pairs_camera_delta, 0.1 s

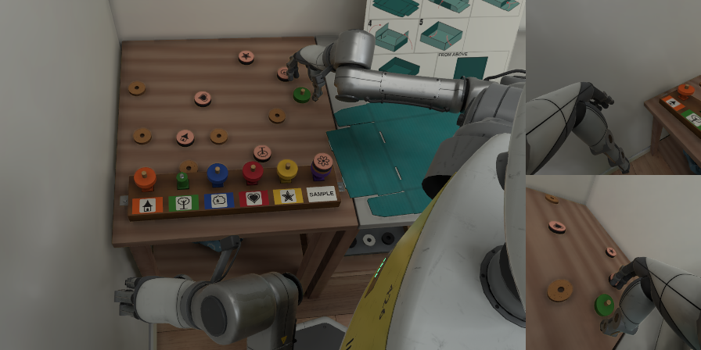R 104 -227 1194, -7 51 86, -56 -73 39, 69, tips 12 8 133, 25 93 136, 7 93 136, -11 44 72. L -163 191 796, -10 18 98, 99 1 10, 104, tips 9 10 133, 25 -112 135, 6 -113 135, -11 -113 131. Base. Camera 1718, 7 -51 -86

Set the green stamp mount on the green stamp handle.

R: position x=+1 y=-1 z=+4 rotation rx=+0.2 ry=+0.0 rz=-0.2 grip=-1 thumb thumb_x=+0 thumb_y=+0 thumb_z=+0 middle middle_x=+0 middle_y=+0 middle_z=+0 ring ring_x=+0 ring_y=+0 ring_z=-1 | L: position x=+0 y=+0 z=+0 | base forward=+0 left=+0 turn_left=+0.0
